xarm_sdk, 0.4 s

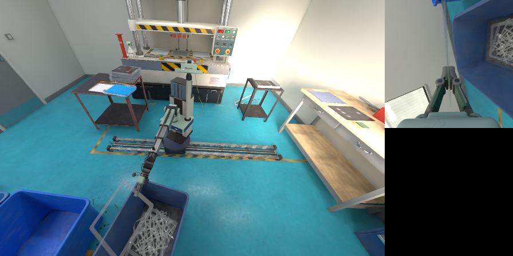R 948 295 684, 89 17 -43, -44 2 -90, 0. Base. Camera 1084 792 1744, -65 -32 -69, -48 88 5
arm.set_servo_cartesian([947.6, 294.9, 684.2, -115.6, 5.3, -81.4])
arm.set_gripper_position(0)
base.move(0.0, 0.0, 0.0)

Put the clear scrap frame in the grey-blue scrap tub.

arm.set_servo_cartesian([929.8, 398.0, 597.2, -121.5, 7.1, -71.4])
base.move(0.1, -0.2, 0.0)
